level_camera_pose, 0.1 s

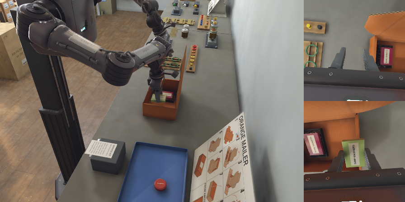R 44 718 947, 11 99 4, -22 7 -97, 47. L 117 644 1270, 49 87 -11, -21 0 -98, 40. Base. Camera 851, 1 62 79, 100 -1 0
R511679487511599504478507403047 L529661567549587489479500402040 B500500500

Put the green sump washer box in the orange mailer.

R514688498508600503479505402045 L529661568
